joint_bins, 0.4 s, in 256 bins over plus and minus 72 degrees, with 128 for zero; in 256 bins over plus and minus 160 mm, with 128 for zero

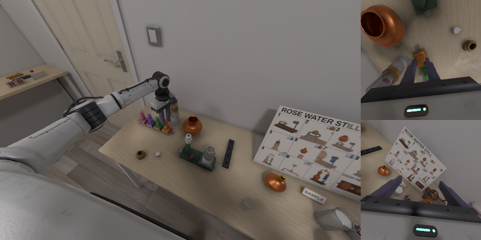R joints -26 34 76 132 -100 88 -43, 336 -514 1056, 83 1 -55, 28 -87 41, 128. L joints 64 31 -61 64 64 -93 95, 577 270 831, 0 0 -100, -93 36 0, 31. Torso joints 370. Base. Head 20 46. Camera 146 27 1341, 66 23 -72, 33 -94 0

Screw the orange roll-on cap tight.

128 128 128 128 128 128 128 255 128 128 128 128 128 128 129 31 128 128 128 128 128 128
